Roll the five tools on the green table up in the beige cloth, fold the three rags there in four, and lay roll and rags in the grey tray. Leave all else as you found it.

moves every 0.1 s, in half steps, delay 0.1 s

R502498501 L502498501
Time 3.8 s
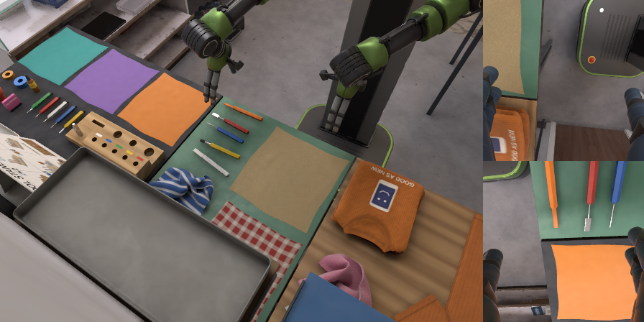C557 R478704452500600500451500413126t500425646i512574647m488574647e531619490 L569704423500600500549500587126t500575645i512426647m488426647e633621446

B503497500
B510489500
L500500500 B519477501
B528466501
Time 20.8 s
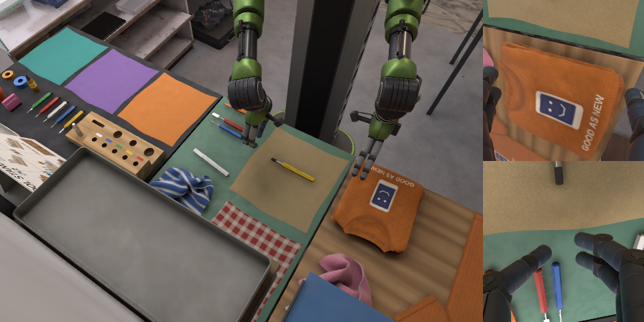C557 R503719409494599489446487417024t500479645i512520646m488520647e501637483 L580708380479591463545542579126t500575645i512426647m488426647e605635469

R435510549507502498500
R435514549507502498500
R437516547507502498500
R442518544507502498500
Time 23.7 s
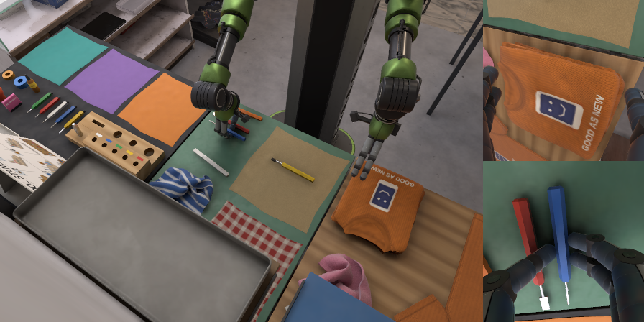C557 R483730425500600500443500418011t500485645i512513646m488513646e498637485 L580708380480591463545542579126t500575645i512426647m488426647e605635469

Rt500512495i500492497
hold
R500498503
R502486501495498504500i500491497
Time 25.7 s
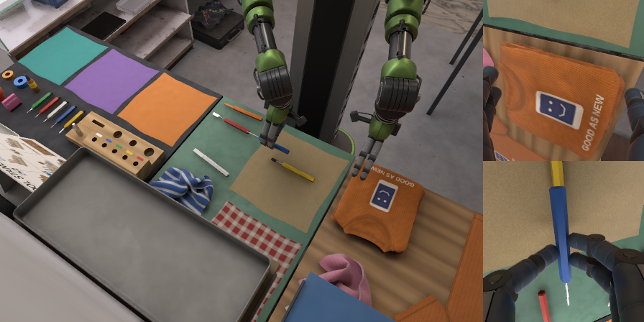C557 R518717403483594472449467421009t500487644i512513646m488512646e504638487 L580708380480591463545542579126t500575645i512426647m488426647e605635469

R583516450490500503500
R567518461490500503500
R549518472490500503500
R529518485
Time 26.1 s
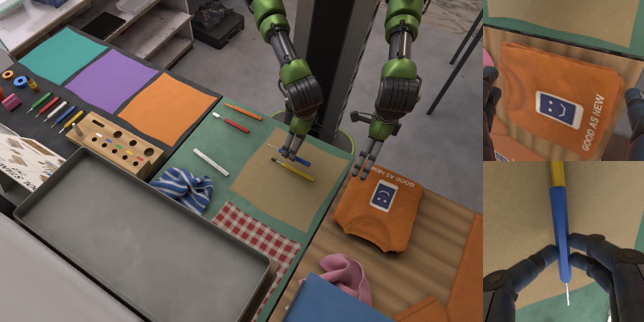C557 R534721392480592466450460423009t500487644i512513646m488512646e510635475 L580708380480591463545542579126t500575645i512426647m488426647e605635469

R518518493
R510518497
R506518499
R503520500
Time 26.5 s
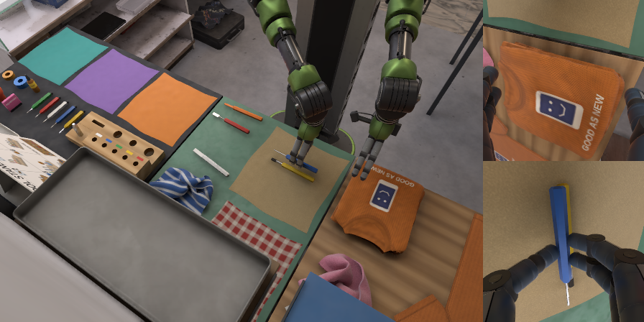C557 R537724390479591464450458424009t500487644i512513646m488512646e512634472 L580708380479591463545542579126t500575645i512426647m488426647e605635469

R503520500
R502514501
hold
hold
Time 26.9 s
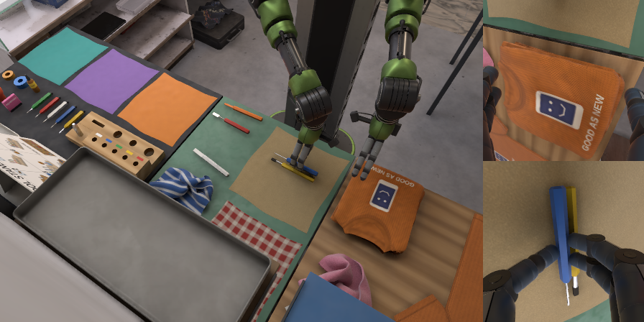C557 R538727390479591464450458424009t500487644i512513646m488512646e512634471 L580708380479591463545542579126t500575645i512426647m488426647e605635469

hold
Rt500505498i500495498m500495498
Rt500499500i500499500m500499500
Rt500498500i500502500m500502500
Rt500498500i500503500m500503500
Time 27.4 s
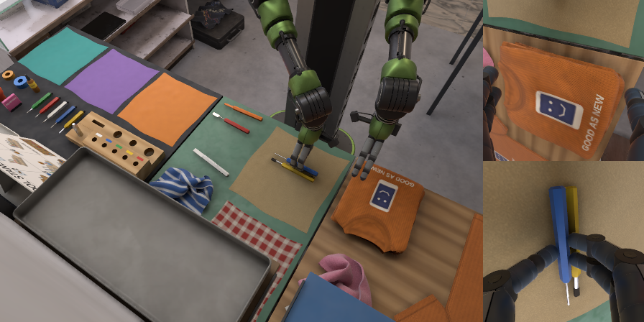C557 R538727390479591464450458424011t500485645i512513646m488513646e512634471 L580708380479591463545542579126t500575645i512426647m488426647e605635469

Rt500498500i500504500m500504500
hold
Rt500498500i500503500m500503500
Rt500498500
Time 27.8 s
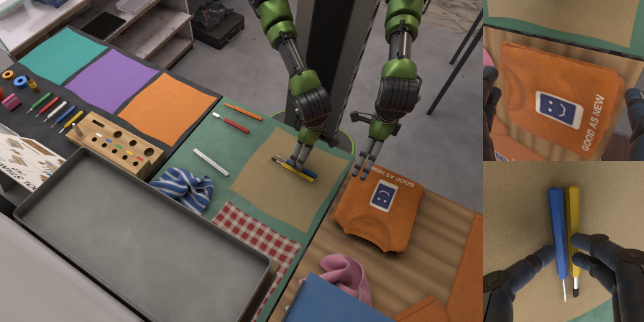C557 R538727390479591464450458424017t500483645i512517646m488517646e512634471 L580708380479591463545542579126t500575645i512426647m488426647e605635469

Rt500498501
Rm500501500
hold
hold
R499484504
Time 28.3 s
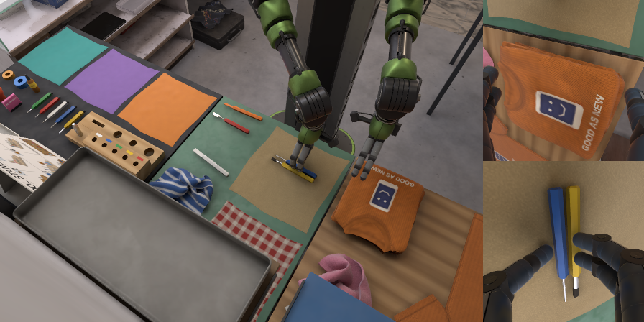C557 R538727390479591464450458424020t500481646i512518646m488518646e512634471 L580708380479591463545542579126t500575645i512426647m488426647e605635469

R498470509
R496462512
R492464517
R481472521504500498500
